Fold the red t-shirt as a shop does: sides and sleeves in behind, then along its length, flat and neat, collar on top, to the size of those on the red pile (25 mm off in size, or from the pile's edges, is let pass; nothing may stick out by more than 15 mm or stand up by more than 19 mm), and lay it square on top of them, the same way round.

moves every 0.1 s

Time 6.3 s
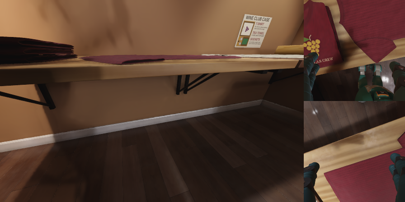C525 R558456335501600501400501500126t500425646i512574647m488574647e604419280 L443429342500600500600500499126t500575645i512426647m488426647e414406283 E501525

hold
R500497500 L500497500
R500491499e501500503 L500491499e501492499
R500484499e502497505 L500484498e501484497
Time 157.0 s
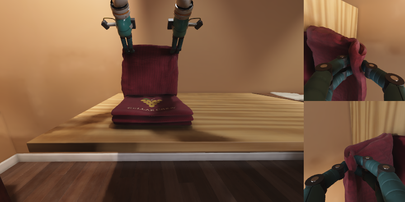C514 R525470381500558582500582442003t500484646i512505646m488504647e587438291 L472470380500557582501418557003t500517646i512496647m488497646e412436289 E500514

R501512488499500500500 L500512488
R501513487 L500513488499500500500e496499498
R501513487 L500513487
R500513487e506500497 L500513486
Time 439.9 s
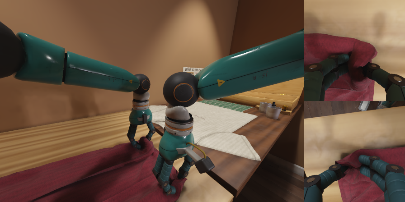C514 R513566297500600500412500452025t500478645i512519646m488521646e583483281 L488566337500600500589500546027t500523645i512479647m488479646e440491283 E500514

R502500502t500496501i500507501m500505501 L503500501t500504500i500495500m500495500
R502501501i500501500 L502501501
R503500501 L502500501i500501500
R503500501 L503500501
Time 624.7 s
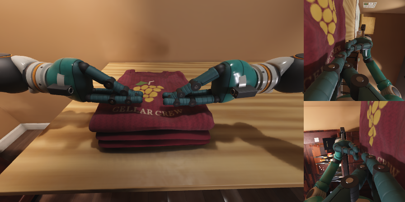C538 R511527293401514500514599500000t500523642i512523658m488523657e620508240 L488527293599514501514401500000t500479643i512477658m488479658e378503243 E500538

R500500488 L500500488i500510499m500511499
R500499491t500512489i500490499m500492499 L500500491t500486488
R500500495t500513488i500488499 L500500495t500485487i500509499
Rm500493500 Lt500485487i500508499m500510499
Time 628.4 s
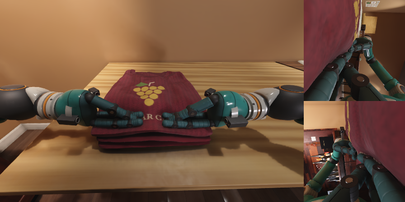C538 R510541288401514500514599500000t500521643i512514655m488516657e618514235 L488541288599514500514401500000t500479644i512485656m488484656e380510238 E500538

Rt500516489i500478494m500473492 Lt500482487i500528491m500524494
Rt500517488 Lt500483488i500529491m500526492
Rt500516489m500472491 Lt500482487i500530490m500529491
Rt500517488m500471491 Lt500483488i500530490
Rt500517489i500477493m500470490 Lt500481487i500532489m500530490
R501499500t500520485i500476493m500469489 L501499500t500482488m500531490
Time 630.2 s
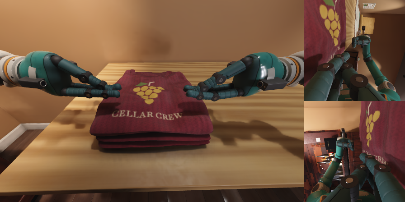C538 R525525297401514500514599500000t500524642i512518656m488518655e625504236 L475525296599514500514401500000t500477642i512483655m488479658e373499238 E500538

R524499512t500513491m500493500 L475499513
R524499512t500514490i500493499 L476500513t500487491i500504500m500510498
R522499512 L478500511t500486490i500504500m500506499
R519500510t500511491i500493500m500491498 L481500510i500504501m500504500
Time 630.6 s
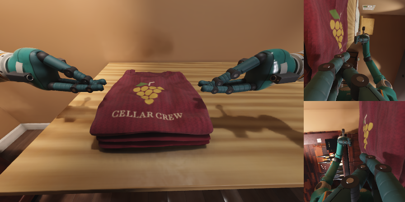C538 R535524302401514500514599500000t500524642i512519656m488519657e625502236 L464525302599514500514401500000t500477643i512483656m488480657e372496238 E500538

R516500508t500511492m500492498e501495503 L484500508t500488492i500504501
R512500506i500492500 L488500506i500504500m500504500
R506499503t500513490i500491499m500491498 Lt500487491i500503500m500509499
Ri500492499m500494499 L499500501t500489492i500509498m500511498
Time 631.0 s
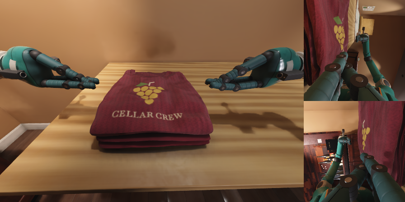C538 R540524305401514500514599500000t500523642i512520657m488517656e626501237 L459524304599514501514401500000t500477643i512479658m488478658e372496238 E500538

Ri500493499m500494500 Lt500487491m500510498
Lt500489493i500509497
Rt500513489m500492499 Lt500489492i500503498m500505499
R500501498m500493500 L500501498t500490493i500501498m500503500 B502500500
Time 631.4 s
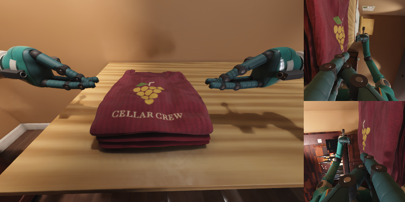C538 R540524305401514500514599500000t500523642i512520657m488519657e626501237 L459524304599514501514401500000t500477642i512482656m488480657e372496238 E500538

R500501495t500514488i500494499 L501501495i500503499 B505500500
R500501494m500494500 L501500494t500490493 B507500501
R500500492t500513488m500498500 L500500492t500489493m500502500 B509500501
R501500489i500494499m500494499 L500501490i500503500m500505499 B511500501
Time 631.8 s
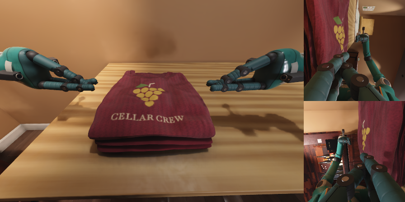C538 R540524302401514500514599500000t500522642i512519657m488521658e627500234 L459525302599514501514401500000t500476642i512482656m488477658e371495236 E500538

R501500487m500492499 L500500488t500491494m500504500 B513500501
R500500487t500515488 L500500487i500504501m500504499 B514500501
R500501486 L501500486500501500500t500492495i500504501m500507498 B515500501
R501500485t500512491m500494498 L501500486t500493495i500504501 B515500501
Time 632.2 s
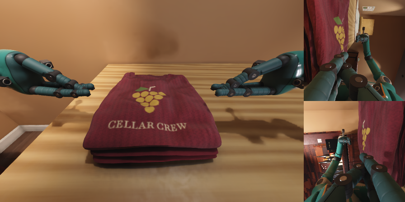C538 R540525296401514500514599500000t500522642i512518657m488519657e629499230 L459524296599514500514401500000t500476642i512479657m488478657e369494232 E500538

R501500486m500494498 L500500487i500503500m500508498 B515500501
R500500487t500512492m500494497 L500500487i500509498m500509499 B514500501
R500500487t500516488 L501500488t500491494m500506500e495494494 B513500501
R501500488t500513491 L501500490t500490493m500509499 B511500501
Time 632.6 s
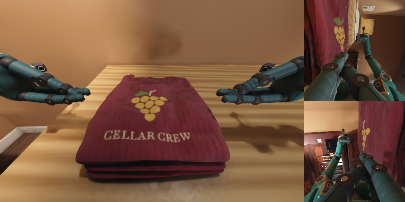C538 R541524290401514500514599500000t500522642i512519657m488517656e632498225 L460524290599514500514401500000t500477643i512481657m488481657e367492229 E500538

R501500491t500511492m500495498 L500500491m500506500 B509500501
R500499494t500509493m500496499 L500499493 B507500500
R500500495t500508493m500496500 L500500496 B504500500
R500500498500501500500 L500500498i500506500
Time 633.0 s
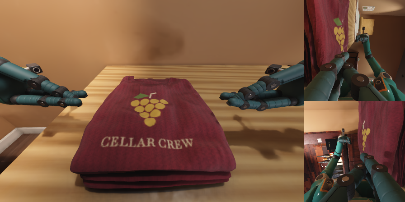C538 R541524287401514500514599500000t500523642i512519657m488517656e633497223 L460524287599514500514401500000t500477643i512482657m488478658e366491227 E500538

R500500499t500509492 Lm500509499
Rm500496500 Lt500490493m500509498
Rt500510490
Rm500494500 Lt500490493
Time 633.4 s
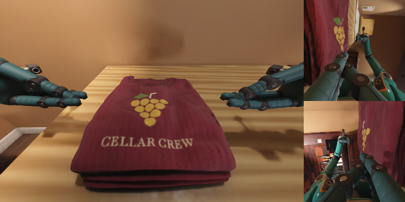C538 R541524287401514501514599500000t500522642i512518657m488517656e633497222 L460524287599514500514401500000t500478643i512480658m488481657e366491227 E500538

Rm500495500 Lt500489493i500508498m500506499
Rt500515487m500496500
Rt500513488m500499500 Li500507497m500506500
Rt500512490 Lt500492494i500502498
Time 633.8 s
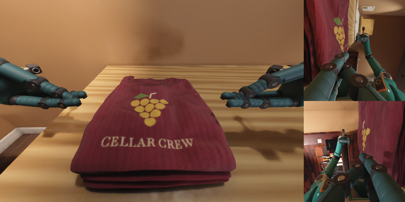C538 R541524287401514501514599500000t500521641i512517657m488519657e633497222 L460524287599514500514401500000t500477642i512481657m488479657e366491227 E500538

Rt500513489 Lt500492494
R499500500t500516487 L501500500i500503499m500507499
R494501501t500512491m500498499 L506501500t500490493m500509498
R488502501t500514489m500498499 L513502501i500503500
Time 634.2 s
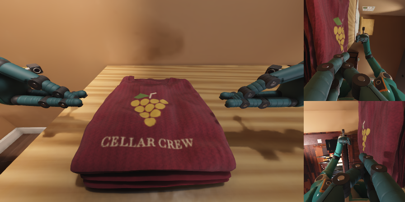C538 R540524287401514501514599500000t500521641i512517657m488519657e633497223 L461524287599514500514401500000t500477642i512482655m488479658e366492227 E500538

R481503502t500512492m500497498 L519502502m500505499
R477503502t500512492 L523503502t500490493i500503501m500503500
R473504503t500514491m500498498 L527504502
R471505503t500512491i500495500m500500499 L530504503
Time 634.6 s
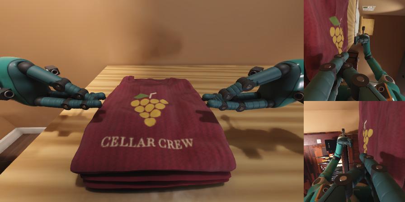C538 R530526288401514501514599500000t500522642i512519657m488517656e629501227 L471526288599514500514401500000t500476642i512480657m488478657e369496232 E500538

R469505503t500512490m500499499 L531504503i500502500m500503500
R469504503t500510491m500498500 L531504503m500502500
R472504503t500509492i500493499 L529504502m500503500
R475504503t500510492 L526503502m500505500
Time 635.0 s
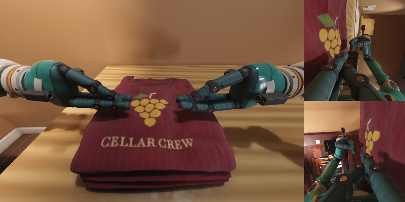C538 R517528289401514501514599500000t500522641i512520658m488517656e624507233 L484528289599514499514401500000t500477642i512480657m488477658e375502238 E500538

R479503502t500509493i500493499m500498501 L521502502i500503499m500506499
R484502502500500500500t500512490i500494499m500499501 L517502502t500490493
R491501501i500495499 L509502501t500490493m500507499
R497501500t500513488m500499500 L503501500t500490494
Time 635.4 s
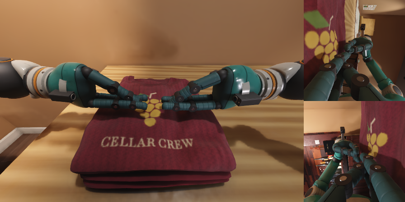C538 R510529290401514501514599500000t500522642i512519657m488519657e620509237 L491529290599514500514401500000t500477642i512481657m488477658e379504242 E500538

Rt500511490i500496500m500496500 Li500503500m500506498
Rt500509491i500495500 Lt500491494m500506498
R500501500t500512490m500495499 Lt500492494i500502501m500506497
R500506500t500511491i500497500m500494499 L500506500e501500502
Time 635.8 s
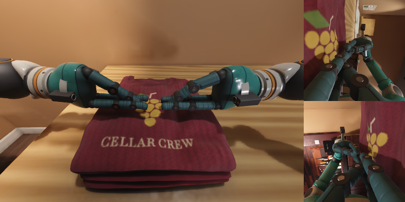C538 R509529290401514501514599500000t500520642i512519657m488518657e620509237 L491529290599514500514401500000t500477643i512481657m488478658e379504242 E500538

R500513500t500513490 L500513500t500491494i500502500
R500516500t500514490m500495499 L500516500t500490493i500502500
R500516500t500516488m500495498e496505499 L500516500t500490493m500503499
R500513499t500512492m500495498 L500513500t500490493m500504499
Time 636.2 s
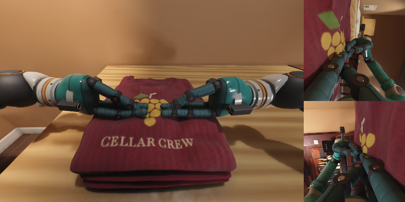C538 R509535290401514501514599500000t500520642i512519657m488519657e619512237 L491535290599514500514401500000t500476642i512478658m488481655e380507242 E500538

R500510500t500515489m500494498 L500511500t500489492i500507499m500505499
R500510499t500516489i500496500m500493498 L500510500t500488492i500508499m500506500
R501509500t500515490i500495499m500492498 L500509500t500488491m500508500
R501507500t500517488i500493499m500491497 L499506500t500488491i500506499m500509500
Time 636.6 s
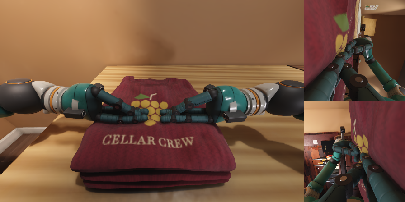C538 R509539290401514501514599500000t500521643i512519657m488519657e617514236 L491539290599514500514401500000t500476642i512479658m488481656e382509241 E500538

R500502500t500515490i500491499m500490497 L500501500t500488492i500507499
R500494501t500519486i500490498m500490497 L500493501t500487491i500508499m500511499
R500486501t500517488i500489498m500493498 L500486501i500513497
R500482501i500487498m500492498 L500482501i500514497m500513498
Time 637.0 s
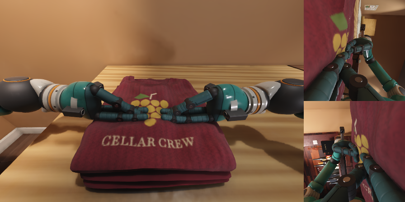C538 R509537290401514501514599500000t500523642i512519657m488517656e618513236 L491537290599514500514401500000t500476642i512480657m488480657e381508242 E500538

R500482503t500516488i500491499m500493499 L500482502i500508499m500507499
R500486510i500493499m500495499 L500486509i500509499m500506499
R500492518m500495500 L500492517
R500495522t500516488 L501495522i500508498m500505499
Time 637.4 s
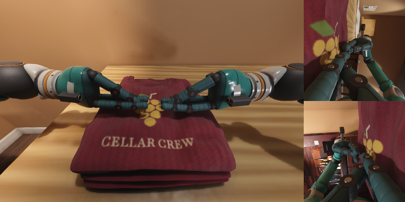C538 R510531294401514501514599500000t500523642i512521658m488518656e618510240 L491531294599514500514401500000t500476642i512480657m488479657e381505245 E500538

R500496521t500516489m500495500 L500497521t500488491i500510497m500505498
R500502514t500515489i500492498m500495499 L500502514t500488492i500508497m500506498
R500509505t500515489i500492498m500495499 L500510505i500504498m500506497
R500513501t500512491i500492497m500494498 L500514502t500489492i500505497m500506498
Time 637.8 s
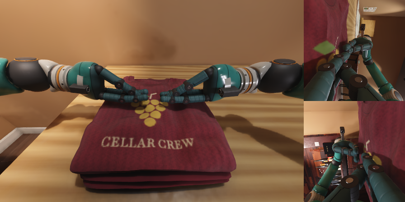C538 R510532300401514500514599500000t500523642i512522658m488519657e615511243 L491532300599514500514401500000t500475641i512481656m488480656e384506248 E500538

R500514501t500512491m500492497 L500514501t500491493
R500513501i500493496 L500512501t500491493m500507500
R500511500t500513490i500491497m500490497 L500510501m500506500
R500509500t500514490m500493499 L500509500t500488491i500505499m500507500
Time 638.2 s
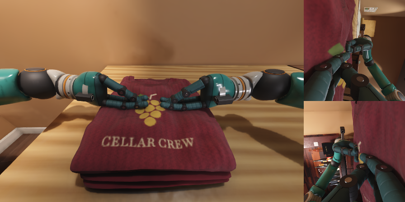C538 R509537301401514501514599500000t500525641i512518655m488518655e613514242 L491537301599514500514401500000t500475641i512483654m488480656e386509247 E500538

R501509500t500514490i500491499m500492499 L500509500t500487491
R500506500i500490499m500491499 L500506500i500506500m500508499
R500502500t500512492i500489499m500489499 Lt500488491i500507500m500509499
R500494500i500487499m500488499 L500494500t500489492i500508500m500510499
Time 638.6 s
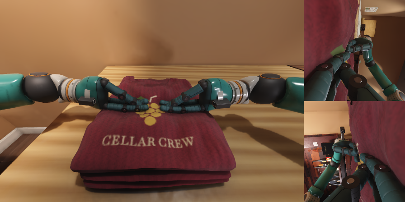C538 R509540301401514501514599500000t500525642i512518656m488518656e612515242 L491540301599514500514401500000t500475641i512482655m488479657e387511247 E500538

R500486501i500486498m500487498 L500486501i500510500m500511499
R500481502i500484497m500485497 L500481501m500512498e494487506
R500482503t500514490i500489498m500489498 L500482502t500487491i500506499m500508499
R500487509t500516489i500491499m500491499 L500487509i500505499m500506499
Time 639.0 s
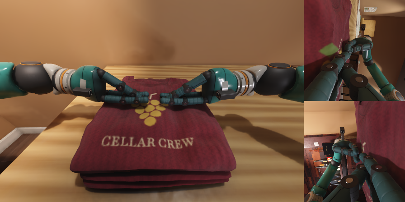C538 R509533301401514501514599500000t500523643i512518657m488517657e614512244 L491533301599514500514401500000t500476642i512482657m488480657e384506249 E500538

R500492517t500514490m500492499 L500491518m500506499
R500495522i500491498m500495499 L501495521i500505499m500506499
R500496521t500513491i500493498m500493498 L501497521t500488491i500505498m500507498
R500502514i500493497m500495498 L500503514t500489492m500506498
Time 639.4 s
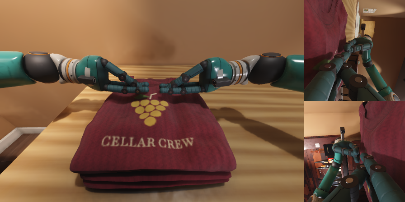C538 R510530309401514500514599500000t500524642i512519657m488519657e611510249 L492530309599514500514401500000t500475642i512481656m488479657e388505253 E500538

R500510506i500491496m500495497 L500510506i500505498m500506498
R500514501t500511492i500490496 L500514501i500505498m500506498
R500514500i500492497m500495497 L500513501i500505497
R500512501t500510493i500493497m500495497 L500512501i500505498m500506499
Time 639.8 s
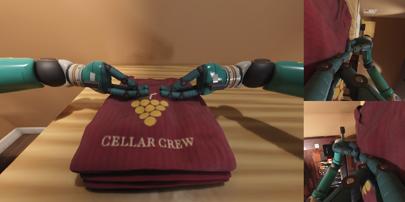C538 R510535311401514501514599500000t500525641i512518655m488518655e609513249 L491535311599514500514401500000t500475641i512482655m488480656e390508254 E500538

R500510501i500493498m500495498 L500510500m500506500
R501510500t500510493i500493499m500494499e498501500 L500510500t500489492i500505500m500507500
R501509499t500510493i500492500 L500509500t500488491
R501506500i500490500m500492500 L500506500t500488492i500506500m500507499
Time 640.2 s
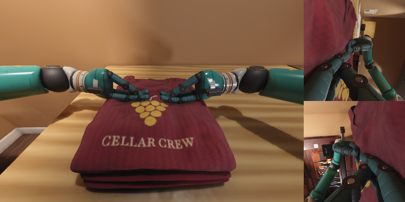C538 R510539311401514501514599500000t500526641i512518655m488518654e607514249 L492539311599514500514401500000t500475641i512483655m488480657e392510253 E500538

R500503500i500489499m500491500 L500502500i500507500m500507499
R500494500i500487499m500490500 L500494500i500508500m500508499
R500486500i500486498m500489499 L500486500t500489492i500510499m500510499
R500482501t500512491i500482497m500489499 L500482500t500488491i500509499m500509499
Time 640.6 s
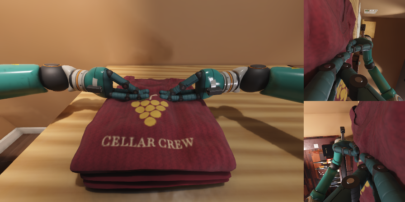C538 R510537311401514501514599500000t500524642i512518657m488518656e608513249 L492537311599514500514401500000t500476642i512482656m488480657e391509254 E500538

R500482501t500513491i500489499m500493500 L500482500i500506499m500507499
R499482500i500491499m500495500 L500482501t500487490i500505500
R500483500i500494499m500495499 L500483500t500487491i500505499m500506499
R500489501i500489497m500492498 L499489500i500505498m500506498
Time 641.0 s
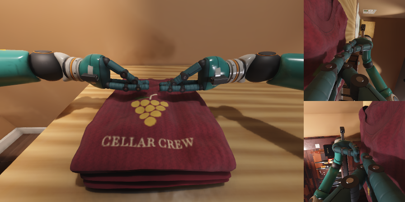C538 R510529311401514501514599500000t500523642i512521658m488519657e611509250 L492529311599514500514401500000t500476642i512481657m488480657e389505254 E500538

Rt500513491i500489497m500493498 Lt500487490i500505498
R500500500i500488496m500492497 Lt500489492i500505498m500505498
Rt500512491m500492497 Li500505498m500507497
Ri500490495m500490496 Li500505497m500506498
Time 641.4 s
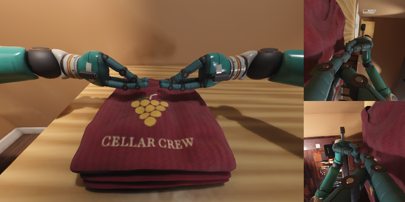C538 R510528311401514501514599500000t500524642i512518657m488517656e611509250 L491528311599514500514401500000t500475641i512482655m488481656e388504254 E500538

Rt500511492i500496496m500494497 L496499504500501502500t500490492m500506499
Rt500511492i500495496m500494498 L490497509500501504500t500490493i500505498
Rt500511492m500494499 L485496514500500506500t500490493m500506500
Rt500511492i500495499 L482497516500500508500t500489492i500505500
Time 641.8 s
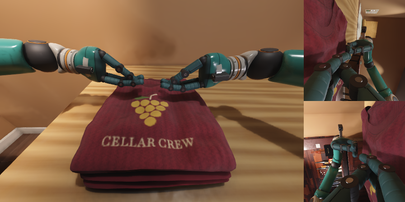C538 R510528311401514501514599500000t500526641i512517653m488518655e611509250 L488527315598519499519402500000t500474641i512482654m488480656e388501256 E500538

Rt500510493m500493499 L480497520500500509500t500491494
Rt500509493i500495500m500493498 L479497524500500510500i500505500m500506499e500476514
Rt500508494i500495500 L480498525500500511500t500492494i500505499
Rt500507494i500495500m500494498 L481499526500500511500t500492495i500504499m500507498
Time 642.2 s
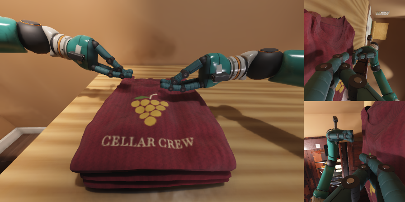C538 R510528311401514501514599500000t500526641i512518654m488518654e611509250 L478526325594533499533406500000t500475641i512482655m488480656e388491262 E500538

Rt500508494i500495500 L484501525500500509500m500505498
Rt500510493i500495500 L487504522500500506500i500504500
Rt500511492i500496500m500495499 L490507518i500504499
Rt500511492i500496501m500495500 L494508513500500501500i500504500m500504500
